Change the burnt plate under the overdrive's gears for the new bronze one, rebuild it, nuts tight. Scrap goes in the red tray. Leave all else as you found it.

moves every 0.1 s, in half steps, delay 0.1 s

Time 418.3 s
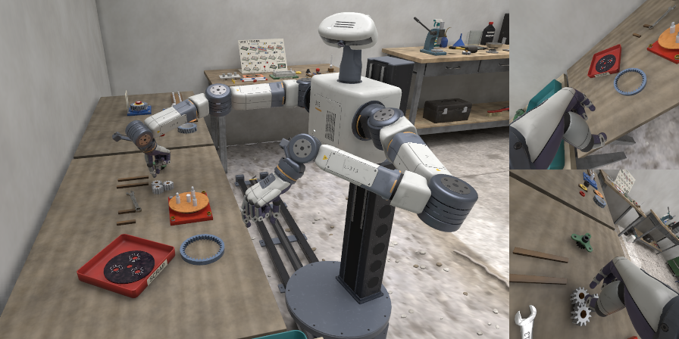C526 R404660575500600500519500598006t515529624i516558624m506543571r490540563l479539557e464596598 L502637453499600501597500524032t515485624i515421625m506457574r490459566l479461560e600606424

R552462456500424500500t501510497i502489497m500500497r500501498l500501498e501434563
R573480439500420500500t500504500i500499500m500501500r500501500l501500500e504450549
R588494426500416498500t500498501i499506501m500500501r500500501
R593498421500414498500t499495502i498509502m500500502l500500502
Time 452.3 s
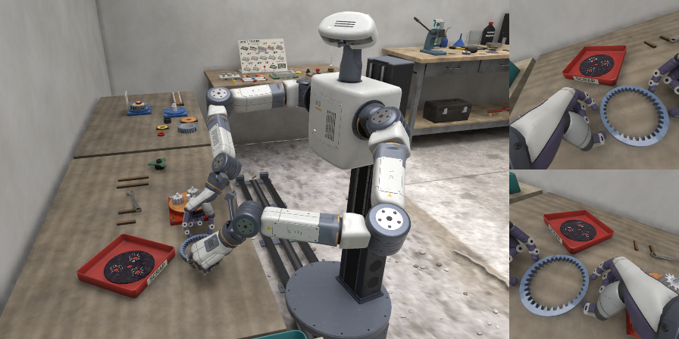C526 R455674494509593464401503485024t515517624i521578625m506534576r491533567l481534560e465600593 L465674457491593537594496532023t515483624i521423625m506466576r491467567l480465560e574630433

Rt499501501
hold
R501502496 L498498502
R501502492t499500500 L497498506
R502502488 L496500510
Rt501499499
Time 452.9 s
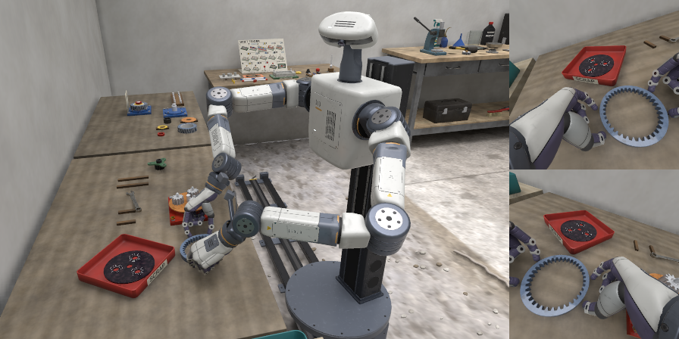C526 R455674494509593464401504484023t514518625i521578625m506534576r491533567l481534560e465600593 L464674458491593537594496533023t515483624i521423625m506466576r491467567l480465560e574630433

Rt502499499
Rt503498499
L500500500
R501500496t501500500 L500502502
R503500492t499501501 L499502506
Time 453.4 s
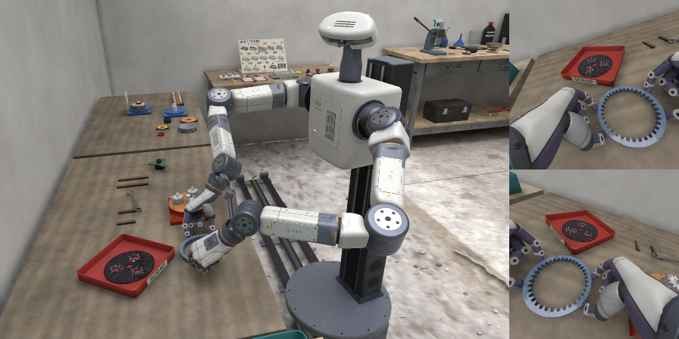C526 R455674493509593464401503484025t516516624i521578625m506534576r491533567l481534560e466600592 L464674458491593537594496533023t515483624i521423625m506466576r491467567l480465560e573630433

R504500489t498503501 L498502510
R505502485t498503502i501500500 L496500513
R505502483t500504501 L495500515t501500501i500500501
R505504483t503504501i502499500 L495500517t502500501i501500501
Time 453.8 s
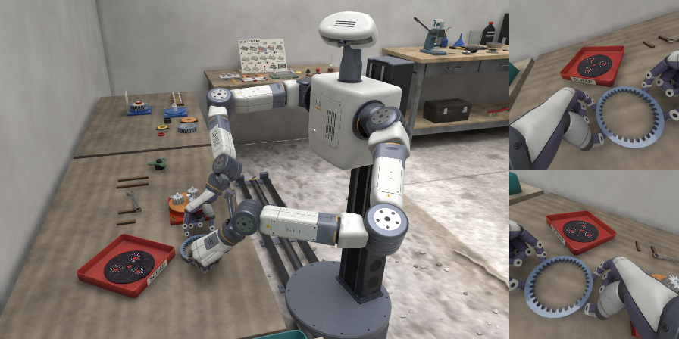C526 R456674492509593464401504485025t512517625i520578625m506534576r491533567l481534560e466600590 L464674459491593536594496533023t514483624i520422625m506466576r491467567l480465560e573630434

R505504483t507504499i502497500 L495502517t505500501i503500501
Rt511502499i503495500 L495502515t507500501i504502501
R506498487t512500498i502494500 L495498515t510500500i505503500
R508492487t513500498 L495492517t511500500i504504499
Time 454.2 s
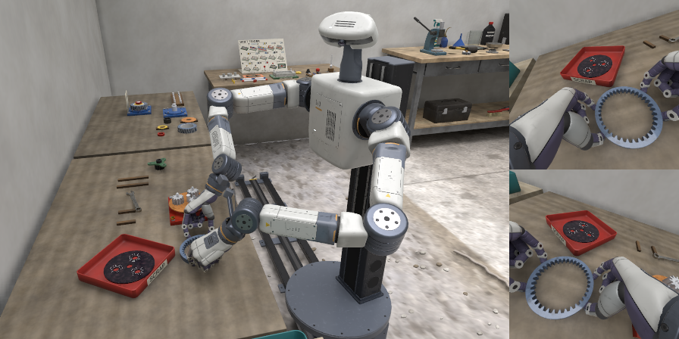C526 R455674491509593465401504486025t511517625i519579625m506534576r491533567l481534560e466600589 L464674459491593536594496534024t513483625i520421626m506466576r491467567l480465560e573630434

R508480487t513502498i502494500 L495482519
R508468487t513505500 L497470520t501499500i500501500
R508458487t513507501 L497460520t502498500i500502500
R510456488t513503502 L497456520t504498499i501503500
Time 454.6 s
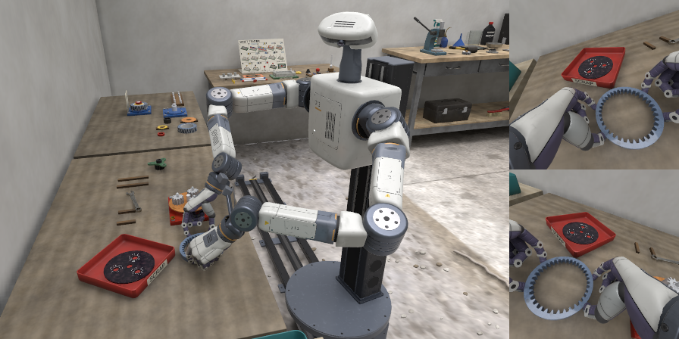C526 R455671491508593465401503486026t514515623i520577625m506534576r491533567l481534560e466598590 L464671459491593536594496534025t513483625i521421625m506466576r491467567l480465560e573629433

R506446487t512503502 L497450518t509499500i503506500
R506440487 L497444518t514500500i504509499
R506434487 L497440518t518500500i504511499
R508440487 L499444520t522500500i504512499
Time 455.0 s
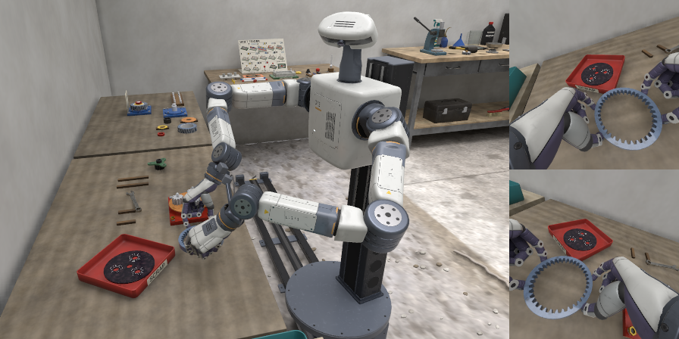C526 R455663491508593465401503485027t515514626i520576626m506534576r491533567l481534560e466593591 L464662459491593536594496534024t511482624i520420625m506466576r491467567l480465560e572626432

R506452487 L499456520
R509470485 L496474522
R509482485t512502499i502501500 L496488522t498494500i499498500
Rt514500498i503502499 Lt496490499i497496500
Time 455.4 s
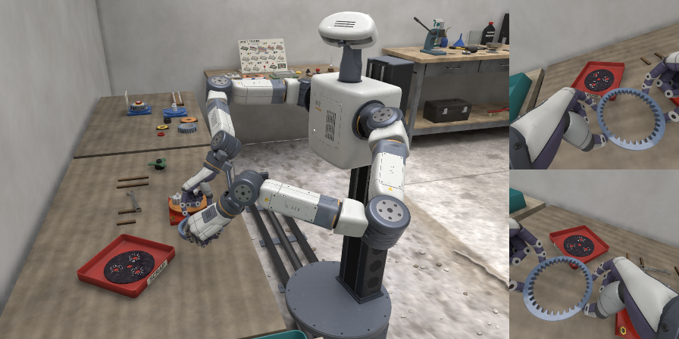C526 R455655491509593465401504485026t512514626i520577626m506534576r491533567l481534560e466589592 L464654459491593535594497534027t517487625i522424625m506466576r491467567l480465560e571623431

Rt515498498i503503499 L496496522502502500500t496487499i497495500
Rt513501498 Lt504490499i501500500
Rt509505498i503500500 Lt512496501i505507500
Rt506509499i502497501 Lt520503501i505512500
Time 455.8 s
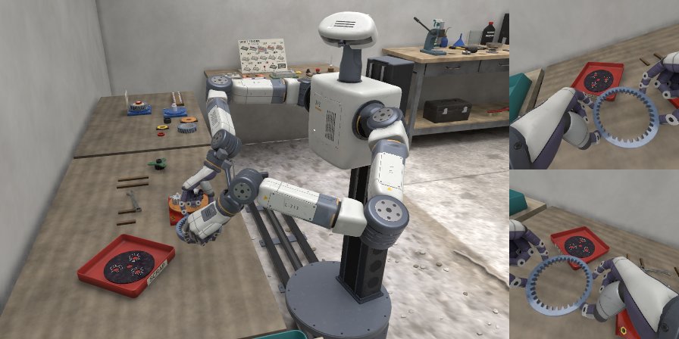C526 R456654491509593465401504485029t519513624i521580625m506534576r491533567l481534560e466588592 L464653460491593535594496534021t507476623i517415625m506466576r491467567l480465560e571623431

R506496489
L497498520
R509496485t506500502i500494500 Lt502502500
R509494483t508501503i501492500 L496498524t502502500
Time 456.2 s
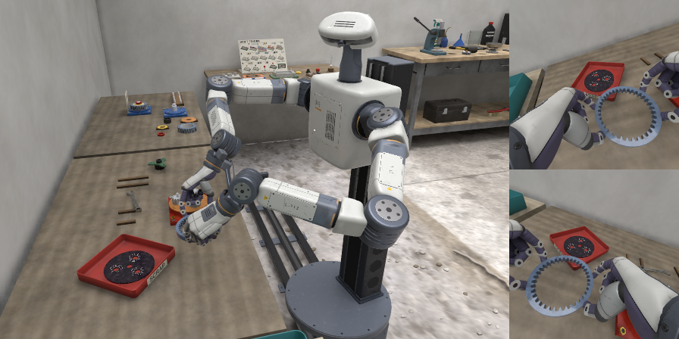C526 R455654491509593465401504485026t515517623i521583625m506534576r491533567l481534560e466588592 L464653459491593535594496534024t514482624i519419626m506466576r491467567l480465560e571623431

R508494489t509501503 L495496528t504502500
R502494500t510504502i502492500 L494498535t510502500
R497494518t512508500 L487498553t514500500
R490494535t513507499 L482498570t518498500
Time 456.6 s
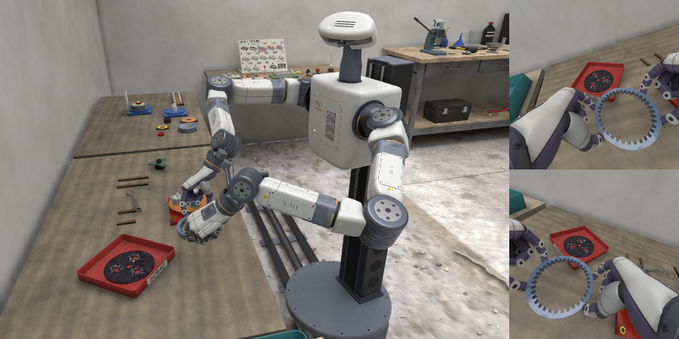C526 R455654492509593465401504486028t513513626i519579626m506534576r491533567l481534560e466588593 L463653461491593535594497534026t511485624i519420625m506466576r491467567l480465560e570623432

R483494554496496501500 L475498589t520494500e456508519
R480494568 L470498604504502501500e447510525
R479494576 L468498614t501497500e440514532
R479494578 L468498616504500503500t501495500e435514538
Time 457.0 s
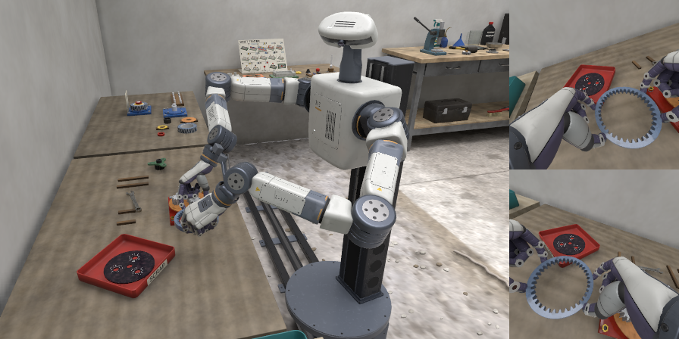C526 R451654504508593465401503485027t513515625i519580626m506534576r491533567l481534560e464588605 L459654472491593535594496534027t515485625i519420625m506466576r491467567l480465560e563625435

R476494579498496500500 L468498618t502493500e434518543
R474494581 L468496618t508492500e433516547
R474494583498496502500 L468496618t513492499e432514551
R476494581496496501500 L468496616502502502500t518492499e434510554
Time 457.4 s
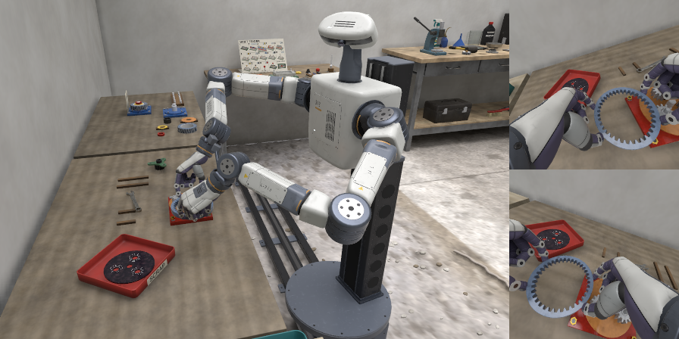C526 R445654522509593465401503484028t514514625i519579626m506534576r491533567l481534560e465587623 L453654491490593535593497536025t510483624i518418626m506466576r491467567l480465560e552627442

R476494579 L470498615t521493498e435510558
R477494575496494499500 L471498611e439508559
R483500564 L475504601504502503500t504501501e448510556
R490510545 L480512584t505501501
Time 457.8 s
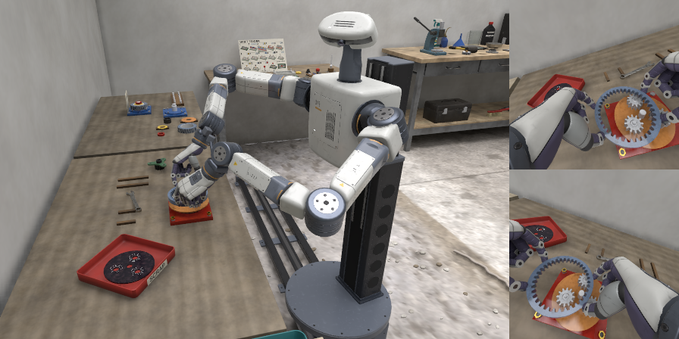C526 R439654540508593465401502483027t514515625i519580626m506534576r491533567l481534560e469587641 L448654509490593535593497536025t514482624i520418626m506466576r491467567l480465560e540629452

R496516522 L488518559t506501501
R502518500 L496520536t512498501
R506510487 L498512524t515496500
L501504520t518493500
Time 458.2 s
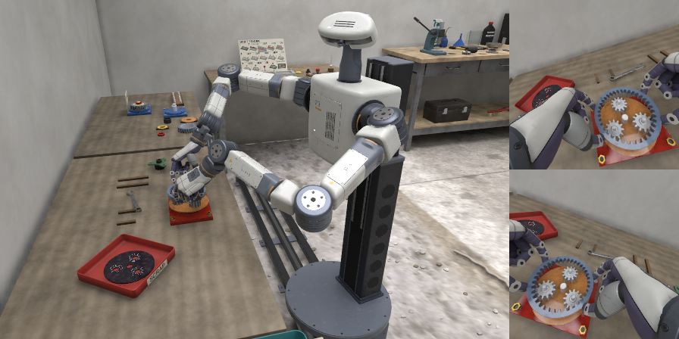C526 R436657549509593465402503483028t514514625i519580626m506534576r491533567l481534560e472589649 L445657518489593535593497537027t511485625i519420626m506466576r491467567l480465560e536631457

R507496485
hold
hold
hold
